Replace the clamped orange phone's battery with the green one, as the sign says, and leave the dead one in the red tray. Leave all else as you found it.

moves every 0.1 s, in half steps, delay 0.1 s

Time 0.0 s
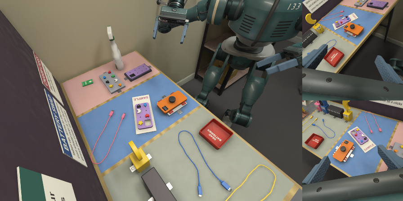C551 R510578397473560425404490527110e512601487 L592586354416554504533544584110e689609334

hold
B504500500
B513501500
B525503501
B537504501
B547505501
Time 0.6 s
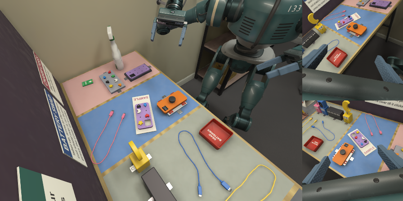C551 R507578391473560425404490527110e510601482 L589586347416554504532544584110e686609329

B555506501
B560506501
B562506501
B561507501
B557507501
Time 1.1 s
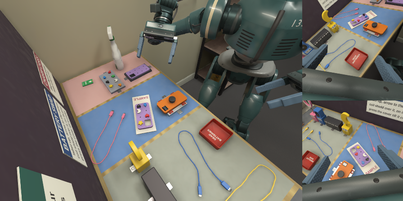C551 R493578361474560425404491526110e497601453 L576586318416555504532544584110e674609302

B552505501
B544504501
B533503501
B522503500
B510501500
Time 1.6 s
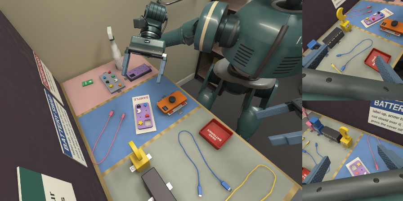C551 R483578338474560425404490526110e485601428 L566586295416554504532544584110e663609277

hold
hold
hold
hold
hold
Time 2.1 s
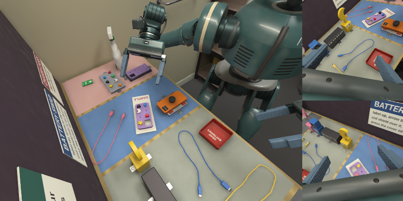C551 R483578337474560425404490526110e484601426 L566586294416554503532544584110e662609275

R493502502500504500469
R487506502500508500500
R474510505499512498500
R460514507499518496500
R447520511499526496500
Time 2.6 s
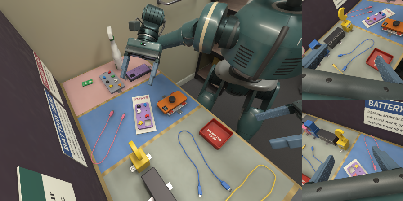C551 R478579338469560426406492533083e485602426 L565586294416554503532544584110e662609275

R437524515499532496500
R431526515499536496500
R429526515499536496500
R430526517499536496500
R430526519497538495500
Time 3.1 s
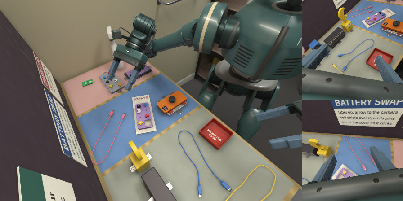C551 R460586342451562439420497560079e488606428 L565586294416554503532544584110e662609275

R432528520497538495500
R435528523499536496500
R438526526499536496500
R442526527499536496500
R444526529497536495500
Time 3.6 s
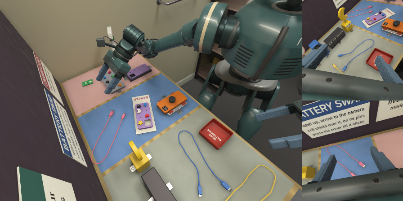C551 R442594348436564458446501584079e489607428 L565586294416554503532544584110e662609275

R445526532497538495500
R450526535500536494500e493486502
R453526538500536494500e492474514
R457528540499536496500e491470516
R459526540499536496500e489464518
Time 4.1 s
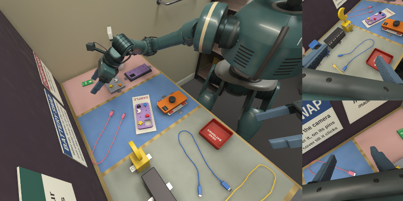C551 R428602358429568481479505598079e487604429 L565586294416554503532544584110e662609275

R460526543497536495500e488456519
R462526545497536495500e490462514
R465528548500536494500e489462509
R465528548500536494500e488462505
R466526546499536496500e488458505
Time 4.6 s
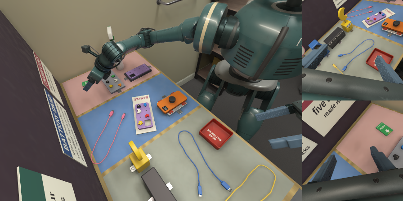C551 R418609371430571505514506599079e485594433 L565586294416554503532544584110e662609275

R466526546499536496500e486458498
R468526547498536493500e487460496
R468526545498536493500e484452491
R468526547499536496500
R465524548499538496500
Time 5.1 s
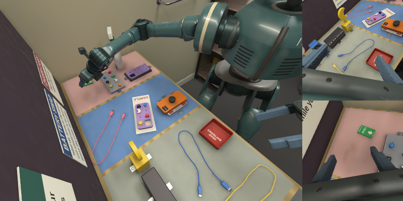C551 R408617384440575528548506588079e481582433 L565586294416554503532544584110e662609275

R468526547498536493500
R468526545497536495500
R468528545499536496500e492528462
R468528545500536494500e491514460
R471526544499536496500e488506457
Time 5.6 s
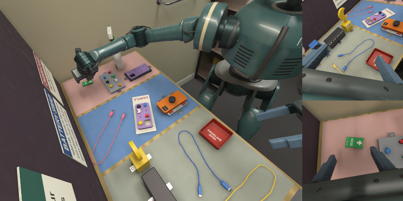C551 R400624396458579544575503566079e478587425 L565586294416554503532544584110e662609275

R472524540499534496500e487500452
R475520534499528496500e490498455
R481516528499522498500e491498460
R488512519500514500500e491496472
R493506510500508500500e494494484
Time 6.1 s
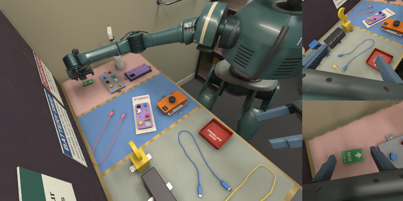C551 R393630406474581553590500543079e475587412 L565586294416554503532544584110e662609275

R497502503500504500500
hold
hold
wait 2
R498500501
hold
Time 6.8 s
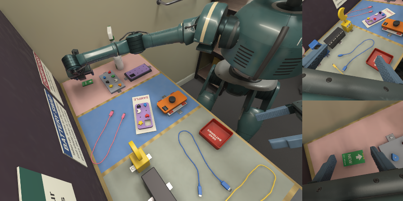C551 R393631407476581554591500541079e474586410 L565586294416554503532544584110e662609275

R499500502
hold
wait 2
R498506499
R498514499
R497526497e498500491
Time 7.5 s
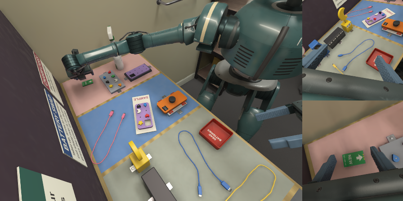C551 R392631407476581554591500541079e474586410 L565586294416554503532544584110e662609275

R495534496
R496530499
R498526499
R498520499
R499518498
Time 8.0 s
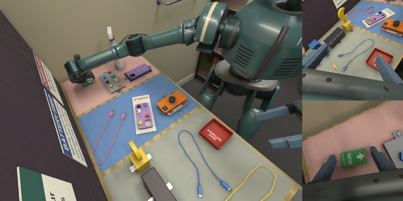C551 R392639407476581554591500541079e474588407 L565586294416554503532544584110e662609275

R500512500
R499508502
Re499494502
hold
hold
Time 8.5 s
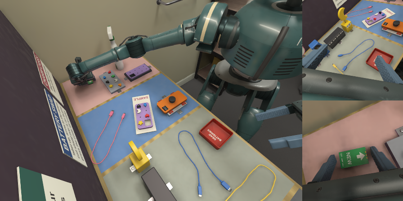C551 R391642407476581554591500541079e474588405 L565586294416554503532544584110e662609275

hold
hold
R500502500500500500479
hold
hold
hold
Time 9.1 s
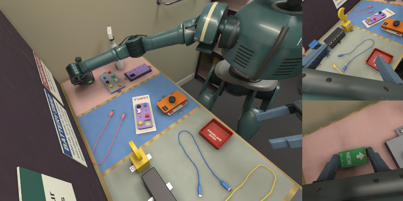C551 R391642407476581554591500541063e474588406 L566586294416554503532544584110e662609275

hold
hold
R500502500500498500495
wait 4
R500492500
R500482500
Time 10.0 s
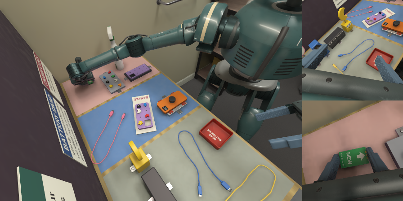C551 R391642406475581554591500542062e474588406 L566586294416554503532544584110e662609275

R500466500
R501452498
R509450492500496500500
R515458484500488500500
R526470474500480500500
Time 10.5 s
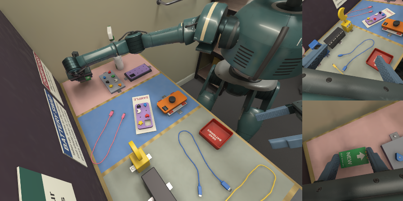C551 R392632405474581553590500543062e474585410 L565586294416554503532544584110e662609275

R535480464499474498500
R542490456499470498500
R548494451501466498500
R550496450501464498500
R550498450499464498500
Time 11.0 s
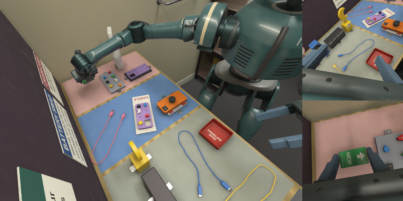C551 R402627395462581545576500565062e476579424 L565586294416554503532544584110e662609275

R551498448499464498500
R551498448501464498500
R551496448501464498500
R551496448499464498500
R551496448498464499500
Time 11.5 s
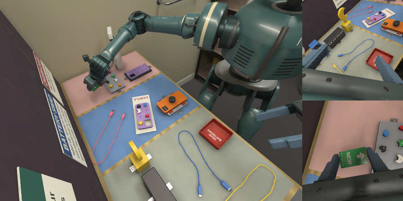C551 R416625381449581530550499587062e478571431 L565586294416554503532544584110e662609275

R551498448500464500500
R551496448501464498500
R551496448501464498500
R552496449501464498500
R552496449498464499500
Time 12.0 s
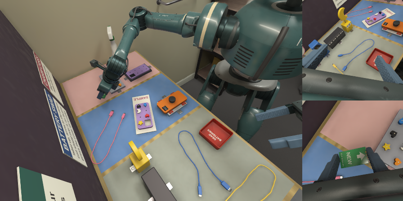C551 R430624366443581510517499599062e479568433 L565586294416554503532544584110e662609275

R553496447498462499500
R552496449501464498500
R552496449501464498500
R553494447498464499500
R553494447498464499500
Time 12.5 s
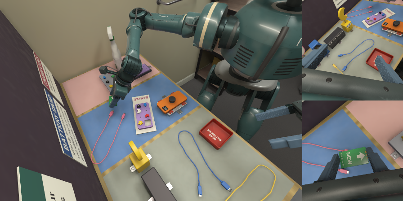C551 R444623352443582490482499598062e479570432 L565586294416554503532544584110e662609275

R555496447501464498500
R554496449501464498500
R554496449500464500500
R554496449498464499500
R551496452498466499500
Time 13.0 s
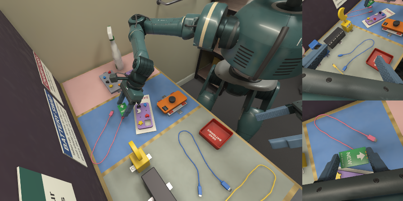C551 R459621337450582471449499586062e477576428 L565586294416554503532544584110e662609275

R543496460501472498500
R534496468501478498500
R523498480500484500500
R514500489500490500500
R507500496
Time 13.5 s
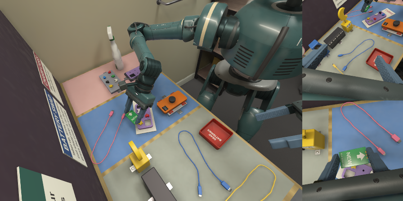C551 R470620327459582460430500571062e476581423 L565586294416554503532544584110e662609275

R502500499
hold
hold
B497501496
B490504486
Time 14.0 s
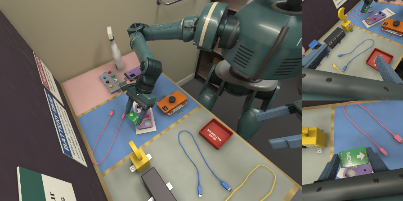C551 R471620327460582459428500570062e476582422 L565586294416554504532544584110e662609275

B481508471
B473513456
B465517445
B460520437
B457521432
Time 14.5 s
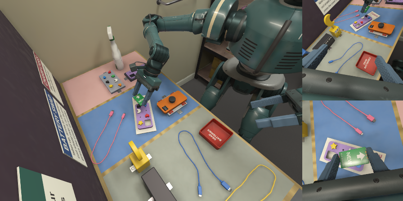C551 R477621356454582466440500580062e493582445 L566586309418555516544544578110e659609276

B457522431
B458521432
B463519439
B469515449
B476511461
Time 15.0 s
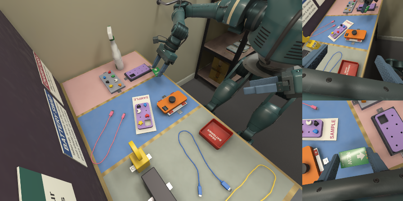C551 R497620401447582478462500592062e536582484 L571586333424554536562544565110e653609278

B485507475
B494503490
hold
hold
hold
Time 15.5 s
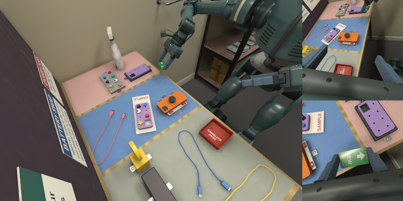C551 R503620410446582482468500595062e552582494 L573586339427554541566544561110e651609279

hold
R499500498500496500500 L496502501501500498460
R499502496500492500500 L489504503501500498460
R498506491500486500500 L479508506499500496460
R496508486500478500500 L470510510500500492460
R494510484498472499500 L459514513501500488467
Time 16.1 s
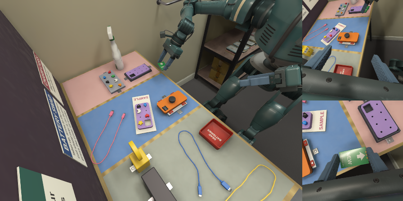C551 R503621409447582478462500592062e552581494 L571587340428556541567542561089e649609279

R493510481498466499500 L448518514501500488500
R494510477500464500500 L445520517502500486500
R496512478500462500500 L443520517502500486500
R496512478498462499500 L443518517502500486500
R495510480498464499500 L443518517500500485500
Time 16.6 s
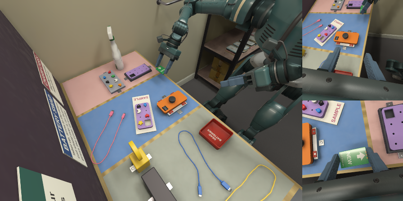C551 R502624404457582463434500576062e552581495 L557592344436564542572532561056e634607284

R495512480498464499500 L443520517500500485500
R495512480499464502500 L443520517502500486500
R495510480499464502500 L443520517502500486500
R498510479500462500500 L443520517502500486500
R497512480498462499500 L445522517502500486500
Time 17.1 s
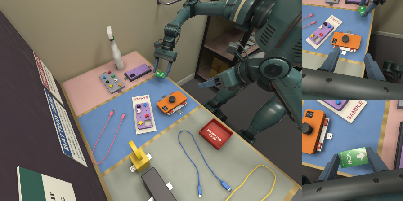C551 R500627398472581449413500549062e551583493 L541597349446572543576521561056e620603292

R497512480498462499500 L445526517500500485500
R495512482500464500500 L447534516500500485500
R495512482499464502500 L450542515501500488500
R497512482499464502500 L452550513501500488500
R498512485500464500500 L455554512501500488500
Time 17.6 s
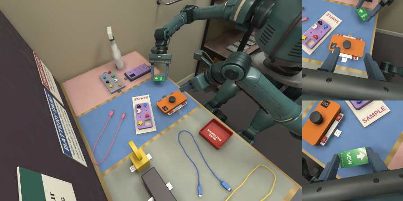C551 R499630393492581442401501515062e547590486 L526606354457578545579509561056e609599301

R498516487500466500500 L462548510501498490500
R498520487499470502500 L471540508500498492500
R499526489499478502500 L481526507500500494500
R498528493500486500500 L489516503
R499528498500492500500 L496506501
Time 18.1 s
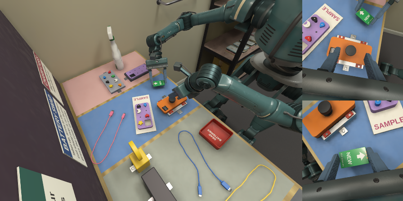C551 R499636389508581442401500485062e544595478 L517618357465582545579500561056e603597309

R500524500
R500516500
R500510500 L500500500
R500506500
hold
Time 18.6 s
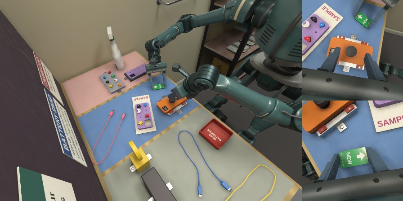C551 R498641388510581442402499482062e544598477 L516618357465582545579501561056e603597310

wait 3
L498500499
hold
L498500499
hold
hold
R500502500502500499514
hold
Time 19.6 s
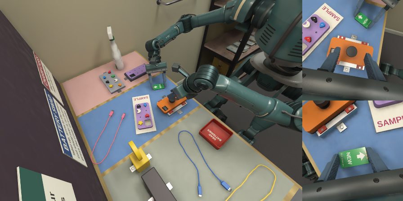C551 R498641388510580442402499482062e544598477 L516618357465582545579501561056e603597310

R500500500
hold
hold
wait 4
R499502498
hold
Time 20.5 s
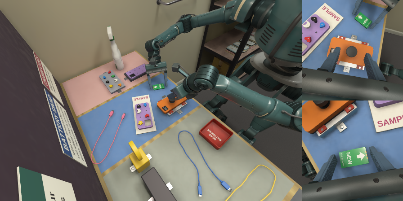C551 R498641388511581442402500482076e543598476 L516618357465582545579501561056e603597310

hold
hold
R501490498 L499506502
R499478498500502500500 L496514505e499510510
R495464496500510500500 L493526510
R492458493500520500500 L492534514
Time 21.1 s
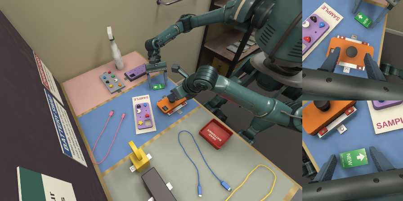C551 R498638388510581442402500483076e543597476 L515620357465582545579501561056e603598311

R488460490500528500500 L492538514
R484464489502534501500 L492538512
R485466487502538501500 L494534507
R485468487500538500500 L497526503
R486470490500534500500 L500516500
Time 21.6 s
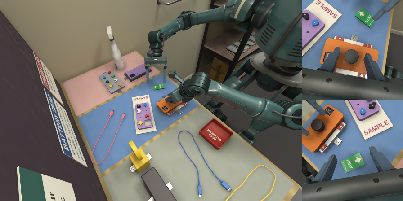C551 R495628385494582443401500510076e542593478 L513630360465582545579500561056e603601315

R488476492500530500500 L500510500
R492482493500522500500
R497490497500512500500
R498496499
R498498499500502500500
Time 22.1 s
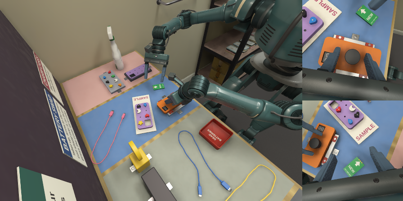C551 R492622383481582446406500534076e541592477 L513632360465582545579501561056e603602315

R500500500
hold
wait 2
L501502498
L501504498500500500460
L501502498500500500460
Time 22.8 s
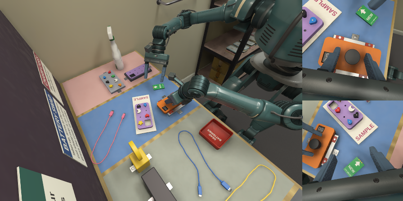C551 R492622384480582446406500535076e541592477 L513632360465582545579501561056e603602315

L500500500500500500460
L500500500500500500460
L500500500500500500462
hold
hold
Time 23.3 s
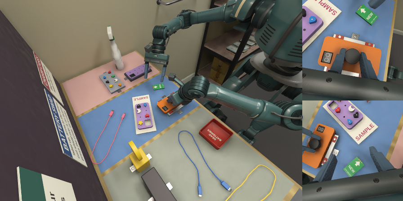C551 R492622384480582446406500535076e541592477 L513633360465582545579500561032e603603315

hold
L500496500
L500492500
L498484499
R501498498500500500487 L498474499
R506500495500502500500 L498464499502498501500
R509500490500506500500 L501462496
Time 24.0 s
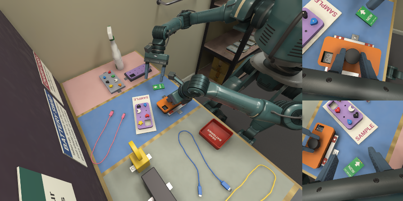C551 R492622383480582446406500535065e541592477 L513629360464582545579501561032e603602315

R516504482500512500500 L504464495
R522504473499518502500 L509456490
R532504463499526502500 L522454475
R538506455499530502500 L534462456e521504462
R544508450498534501500 L548478437
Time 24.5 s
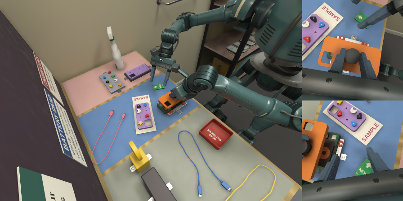C551 R498623376470581450414500550063e540594474 L516618356464582545579500562032e603598310

R544506448498536501500 L560492424
R544506450498534501500 L566498417
R541504454498532501500 L566500415
R532504461498528501500 L566500417
R528504469498522499500 L566500415e565514455
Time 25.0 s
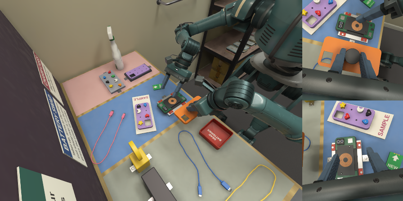C551 R510624362455580460433500575063e538602459 L533616334464582545579501562032e617602294

R518504480500514500500 L566498415
R510504488500508500500 L566500417
R506502495500504500500 L566500417
R502500499 L566500417
L566500415501500498500
